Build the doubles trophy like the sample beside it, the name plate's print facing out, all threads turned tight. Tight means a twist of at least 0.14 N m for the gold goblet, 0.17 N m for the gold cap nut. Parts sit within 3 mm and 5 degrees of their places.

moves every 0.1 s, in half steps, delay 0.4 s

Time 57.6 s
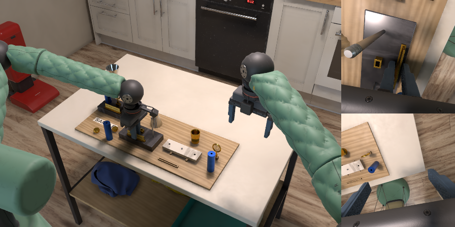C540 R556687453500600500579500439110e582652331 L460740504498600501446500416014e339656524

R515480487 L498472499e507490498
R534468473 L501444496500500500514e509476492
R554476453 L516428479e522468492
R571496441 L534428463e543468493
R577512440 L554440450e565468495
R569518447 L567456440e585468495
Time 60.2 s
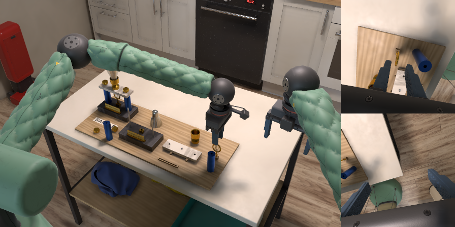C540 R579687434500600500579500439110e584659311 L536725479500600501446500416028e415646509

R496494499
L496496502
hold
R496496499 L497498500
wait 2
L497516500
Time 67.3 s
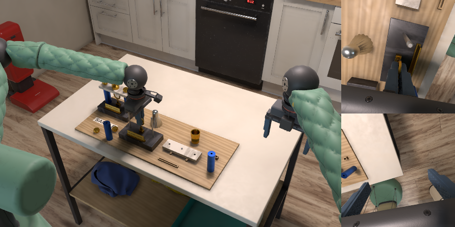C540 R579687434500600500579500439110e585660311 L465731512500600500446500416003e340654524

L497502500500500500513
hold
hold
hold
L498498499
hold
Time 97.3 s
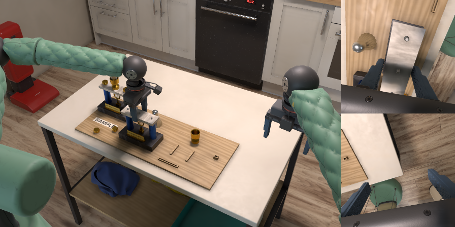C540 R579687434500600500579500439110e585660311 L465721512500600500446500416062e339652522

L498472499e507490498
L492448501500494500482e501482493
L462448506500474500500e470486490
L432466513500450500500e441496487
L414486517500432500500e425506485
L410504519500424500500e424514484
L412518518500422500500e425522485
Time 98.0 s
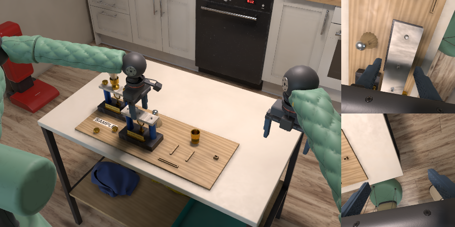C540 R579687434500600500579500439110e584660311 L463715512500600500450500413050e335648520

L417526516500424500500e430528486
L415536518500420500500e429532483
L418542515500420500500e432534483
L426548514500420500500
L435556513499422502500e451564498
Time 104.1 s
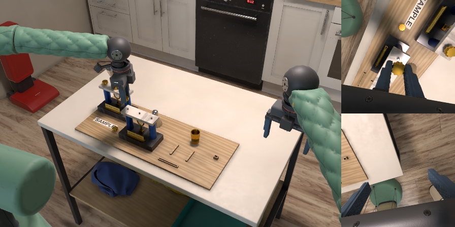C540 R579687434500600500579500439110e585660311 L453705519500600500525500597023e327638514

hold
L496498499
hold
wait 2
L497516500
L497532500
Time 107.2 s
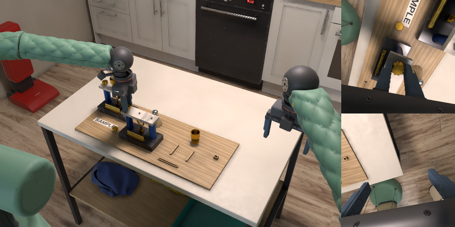C540 R579687435500600500579500439110e585660311 L453716520500600500556500583023e327645517

L498500499500612500500
L498500499500610500500e510526513
L498500499498608499500
L498500499500610500500e510526513
L498500499500608500500
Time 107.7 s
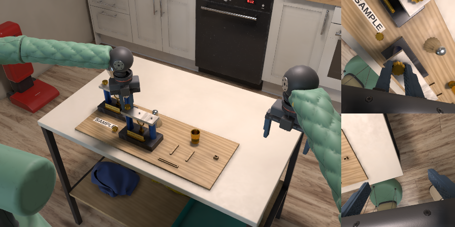C540 R579687434500600500579500439110e585660311 L453716520500600500600500493023e326652520

L500500497500610500500e511522511
L500500497500612500500
L500500497500610500500e513522510
L500500497500610500500
L500500497500610500500e513522510
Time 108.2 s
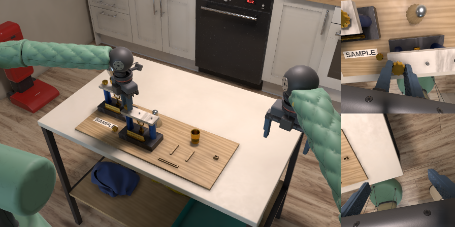C540 R579687434500600500579500439110e585660311 L453716520500600500545500411023e326658522

L498500499500610500500
L497500498500610500500e511520509
L497500498500608500500
L497500498500610500500e511522509
L497500498500610500500
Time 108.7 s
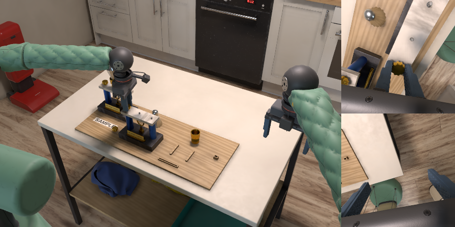C540 R579687435500600500579500439110e585660311 L453716519500600500445500417023e326663524

L497500498500610500500e512518507
L497500498500608500500
L497500498500610500500e512518507
L497500498499610502500
L497500498500612500500e512518507
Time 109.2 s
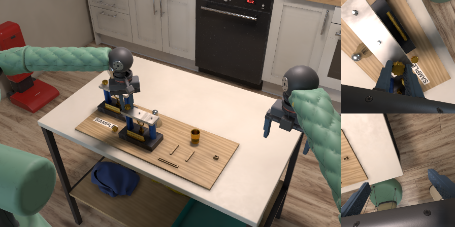C540 R579687434500600500579500439110e585660311 L453716519500600500400500505023e326668525

L498500499500610500500
L498500499500602500510e512516507
L498500499500564500500
L498500499500522500500
hold
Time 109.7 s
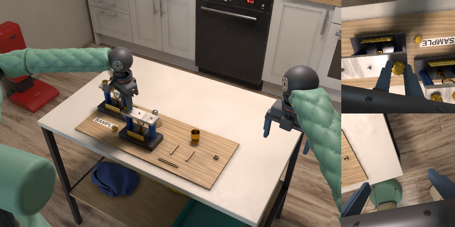C540 R579687434500600500579500439110e585660311 L453716519500600500454500589023e327672526

hold
hold
L497498498500454500500
L497498498500406500500e508488499
L498496499500392500500
L498496499500390500500
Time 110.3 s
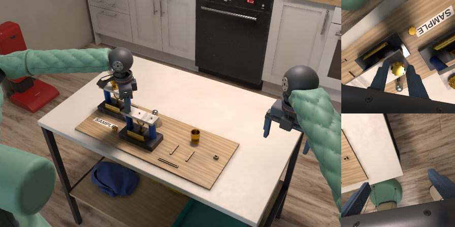C540 R579687434500600500579500439110e585660311 L453717519500600500481500598033e327673526

L498498499500392500500e508486499
L497498500500390500500
L498496499500390500500e508486499
L498498499500390500500
L498496499500390500500e511486499
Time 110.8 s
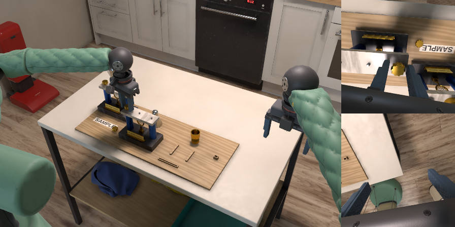C540 R579687434500600500579500439110e585660311 L453717519500600500413500549033e326669525

L498498499500390500500
L498496499500392500500e511486499
L497498500500394500500
L497498500500394500500e510482497
L498498499500392500500
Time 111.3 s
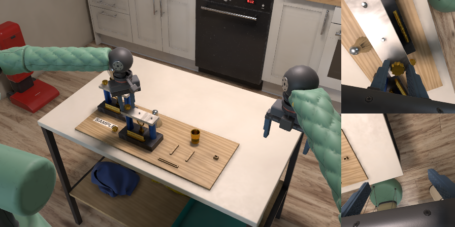C540 R579687434500600500579500439110e585660311 L453717519500600500414500448033e326665524

L498496499500392500500e512482497
L498498499500390500500
L498496499500390500500e510484497
L498498499500392500500
L498496499500392500500e511480496
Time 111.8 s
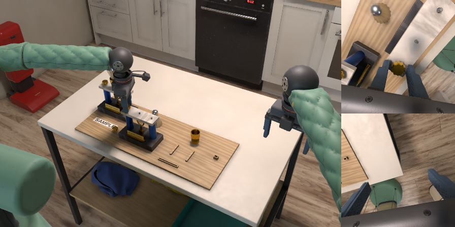C540 R579687434500600500579500439110e585660311 L453717519500600500500500400033e326660523

L498498499500392500500
L498494499500390500500e511478496
L497496500500394500500
L497496500501394498500e512478494
L498500499501390498500
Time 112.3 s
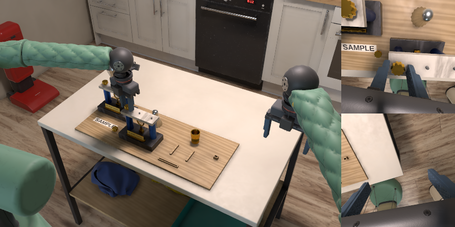C540 R579687434500600500579500439110e585660311 L453717519500600500587500451033e326654521

L497498498500390500500e513476493
L498498499500390500500
L498494499500392500500e516476492
L498496499500400500500
L497498500500440500500
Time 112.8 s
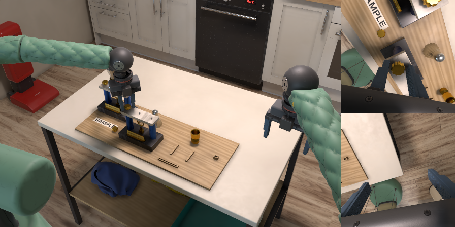C540 R579687434500600500579500439110e585660311 L453717519500600500587500550033e327648518

L497498500500478500500
hold
L497498498501500498483
L497498498
L498496499500502500500
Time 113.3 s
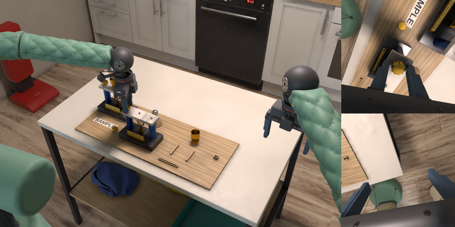C540 R579687434500600500579500439110e585660311 L453717519500600500525500597033e328643516

hold
hold
hold
hold
hold
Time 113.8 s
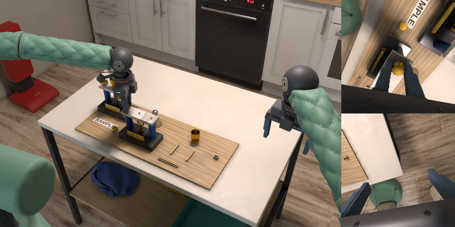C540 R579687434500600500579500439110e585660311 L453717519500600500525500597024e327643516

hold
L498496499500546500500e511510509
L498496499500592500500
L498496499500610500500e508528516
L498496499498610499500
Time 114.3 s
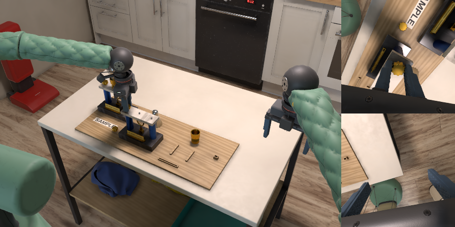C540 R579687434500600500579500439110e585660311 L453717519500600500525500597024e327643516

L498496499500608500500e509528515
L498496499500608500500
L498496499500610500500e510526513
L498496499500608500500
L498496499500608500500e511524511
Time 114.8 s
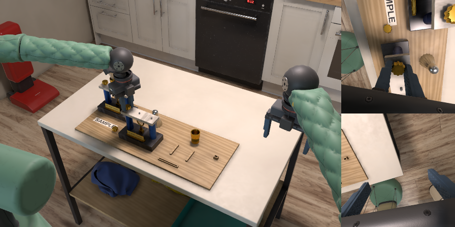C540 R579687434500600500579500439110e585660311 L453717519500600500590500544024e326650519

L498496499500608500500
L498496499500608500500e511522511
L498496499500608500500
L498496499500610500500e513520510
L498496499500610500500
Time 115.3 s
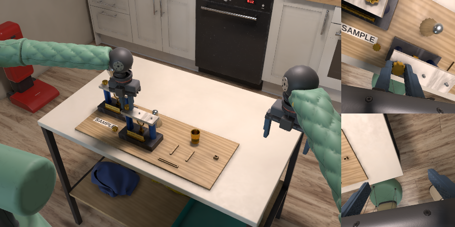C540 R579687434500600500579500439110e585660311 L453717519500600500583500444024e326657521

L498496499500610500500e513520510
L498496499500610500500
L498496499500608500500e514518508
L498496499500608500500
L498496499500608500500e514518508
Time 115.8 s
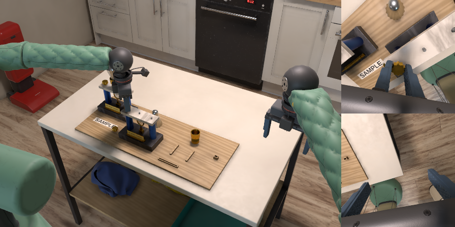C540 R579687434500600500579500439110e585660311 L453717520500600500494500400024e326662523

L498496499500608500500
L498496499500608500500e514518508
L498496499500610500500
L498496499500610500500e512516507
L498496499500610500500
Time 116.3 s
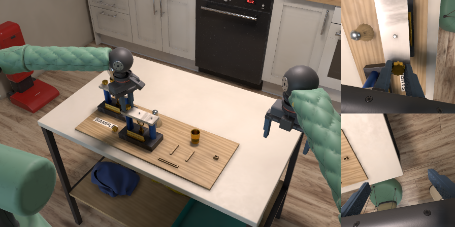C540 R579687434500600500579500439110e584660311 L453717520500600500411500455024e326667525

L498496499500608500500e512516507
L498496499500610500500
L498496499500612500500e512516507
L498496499500604500510
L498496499500564500500
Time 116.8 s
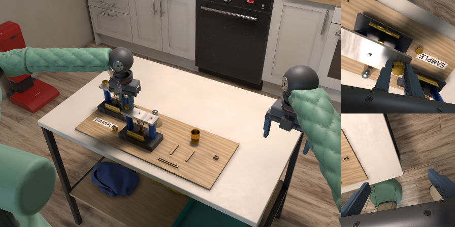C540 R579687434500600500579500439110e585660311 L453717520500600500416500554024e327671526

L498496499500520500500
hold
hold
hold
L498498499500454500500e507492501
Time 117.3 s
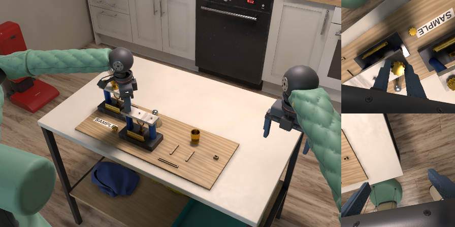C540 R579687434500600500579500439110e585660311 L453716520500600500481500598034e327674527

L498498499500408500500
L497496498500394500500e508488499
L497498498500392500500
L498496499500390500500e508486499
L498498499500392500500
L498496499501388498500e507484498
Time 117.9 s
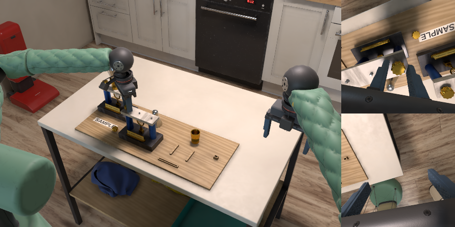C540 R579687434500600500579500439110e585660311 L453717519500600500441500580034e327671526

L497498500500392500500
L497496500500390500500e510484497
L498498499500390500500
L498496499500392500500e511486499
L498498499500394500500
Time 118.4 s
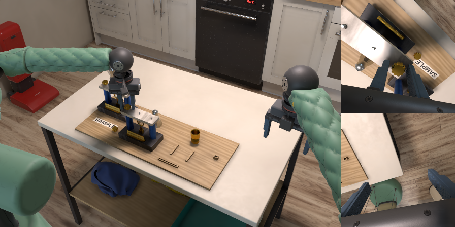C540 R579687434500600500579500439110e585660311 L453717519500600500401500489034e326667525

L498498499500394500500e510484497
L498498499500390500500
L497496500500390500500e510484497
L496496499500392500500
L497496498500392500500e510482497
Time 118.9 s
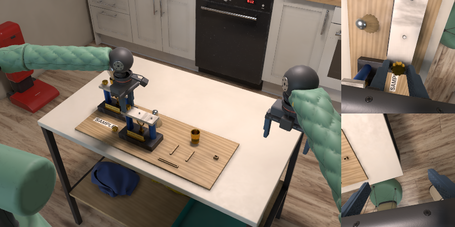C540 R579687434500600500579500439110e585660311 L453717519500600500459500409034e326662523

L498498499500390500500
L498496499500390500500e514478495
L498500499500390500500
L498496499500390500500e511480496
L498498499500390500500
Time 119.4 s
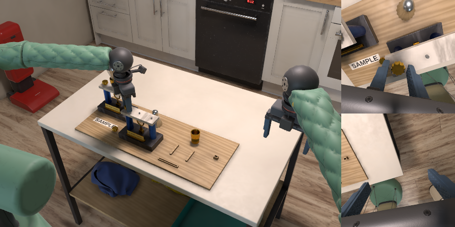C540 R579687434500600500579500439110e585660311 L453717519500600500558500419034e326657522

L498496499501392498500e512480494
L498498499501392498500
L497496500500390500500e512476494
L497498500500392500500
L498496499500390500500e513474493
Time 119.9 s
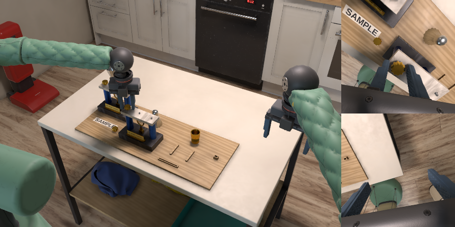C540 R579687434500600500579500439110e585660311 L453717519500600500600500510034e327651519

L497498498500398500500
L498496499500438500500
L498498499500480500500
L497498500
L497498500501500498482
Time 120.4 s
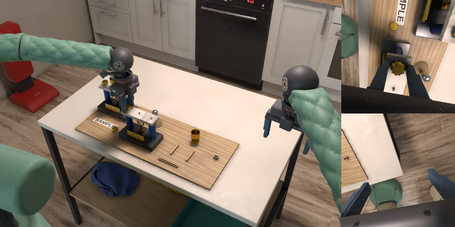C540 R579687434500600500579500439110e585660311 L453717519500600500542500591034e327644517

hold
hold
hold
hold
hold
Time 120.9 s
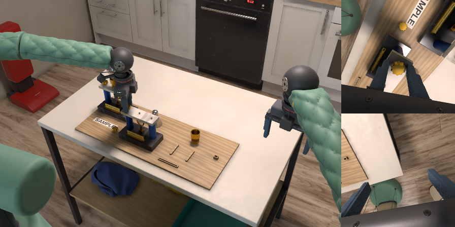C540 R579687434500600500579500439110e585660311 L453717520500600500524500597034e327644516

hold
hold
L498498499500548500500e512510507
L498498499500594500500
L498498499500606500500e508528516
L498498499500610500500
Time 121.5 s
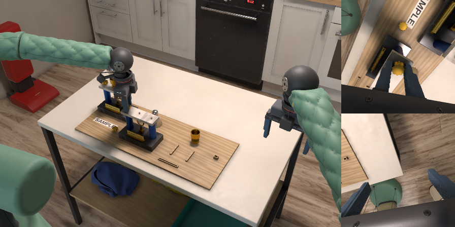C540 R579687434500600500579500439110e585660311 L453717519500600500524500597023e327644516

L498498499500610500500e509528515
L498498499500608500500
L498498499500608500500e510526513
L498498499500608500500
L498498499500608500500e511524511
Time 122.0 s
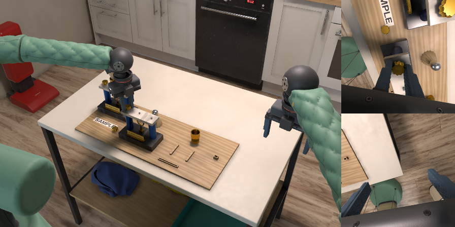C540 R579687434500600500579500439110e585660311 L453717519500600500594500534023e326650519

L498498499500610500500
L498498499500608500500e514522511
L498498499500608500500
L498498499500608500500e514522511
L498498499500610500500
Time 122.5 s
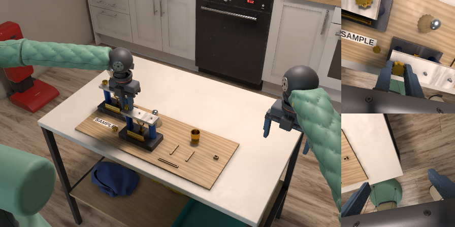C540 R579687434500600500579500439110e584660311 L453717519500600500577500436023e326657521

L500498497500610500500e513520510
L500498497500608500500
L500498497500608500500e511518509
L500498497500608500500
L500498497500608500500e511520509
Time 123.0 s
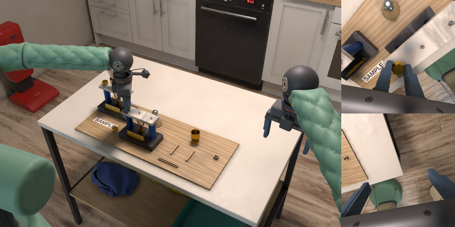C540 R579687435500600500579500439110e585660311 L453717520500600500483500401023e326662523

L500498497500610500500
L500498497500610500500e511518509
L500498497498610499500
L500498497500610500500e512516507
L498498496500610500500
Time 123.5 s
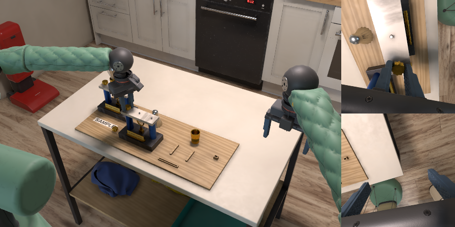C540 R579687435500600500579500439110e584660311 L453717520500600500407500464023e327667525

L498498496500608500500e512518507
L498498496500606500500
L497498498500610500500e512520507
L498498499499604502510
L498498499500562500500
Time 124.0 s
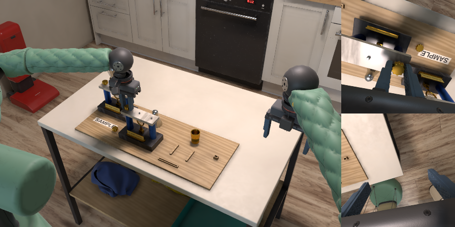C540 R579687435500600500579500439110e584660311 L453717520500600500422500562023e327671526

Le509500502
hold
L498496499500500500500
hold
hold
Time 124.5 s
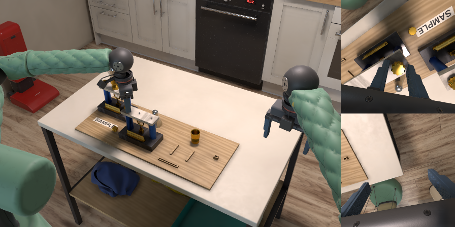C540 R579687434500600500579500439110e585660311 L453717520500600500481500598033e327674527

L497498498500456500500
L497498498500412500500e507492501
L498496499500396500500
L498496499500394500500e510488500
L498498499500394500500
L498498499500396500500e508488499
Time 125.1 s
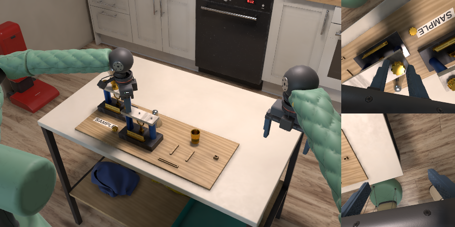C540 R579687434500600500579500439110e584660311 L453717519500600500459500591033e327672526

L498498499500396500500
L498496499500396500500e508486499
L497496500500396500500
L498496499500396500500e508486499
L498500499500396500500
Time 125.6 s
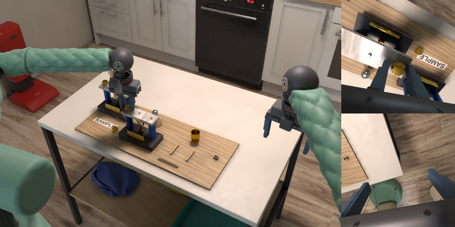C540 R579687434500600500579500439110e584660311 L453717519500600500401500515033e327669525

L498496499500396500500e510484497
L496498499500396500500
L498496499500396500500e508488499
L498498499500396500500
L498498499500398500500e510484497
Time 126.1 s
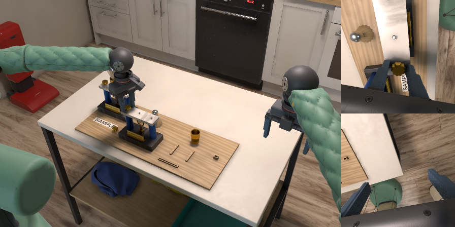C540 R579687434500600500579500439110e585660311 L453717519500600500434500425033e326664524

L497498500500398500500
L498496499500396500500e510482497
L497498498500396500500
L498496499500396500500e511480496
L498498499500394500500
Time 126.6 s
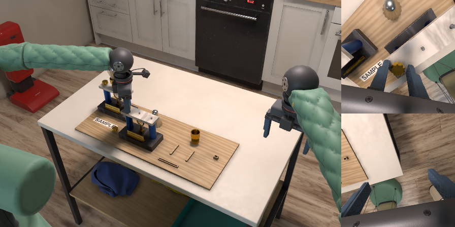C540 R579687434500600500579500439110e585660311 L453717520500600500527500404033e326659522

L498496499502394501500
L497498500500396500500e514480495
L497496500501398498500
L497496498500398500500e514480495
L497498498500394500500
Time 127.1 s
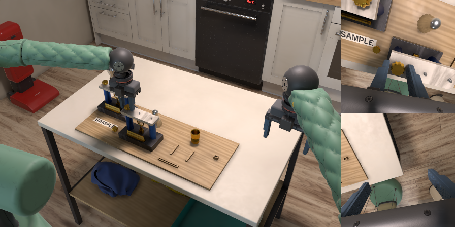C540 R579687434500600500579500439110e585660311 L453717519500600500596500472033e327654521

L498496499500394500500e515478494
L498498499500402500500
L498496499501432498500
L497498500501464498500
L497498500500480500500e514492501
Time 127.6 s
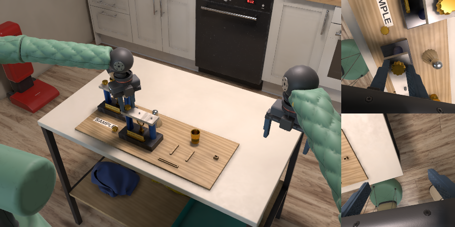C540 R579687434500600500579500439110e585660311 L453717519500600500577500564033e327647518

L498498499500484500500
L498496499500484500500
L498498499500484500500
L498498499500482500500
L497498500500482500500
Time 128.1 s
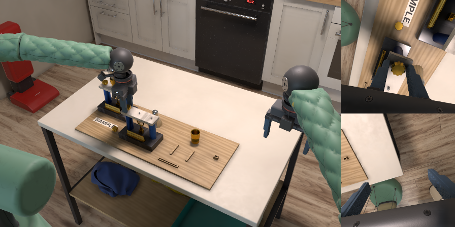C540 R579687435500600500579500439110e585660311 L453717520500600500538500593033e327644517

L497498500500484500500e514484495
L498498499500484500500e518464486
L502498494500484500500e533424467
L498496496500484500500e543390445
L496492499501488498500e534418456
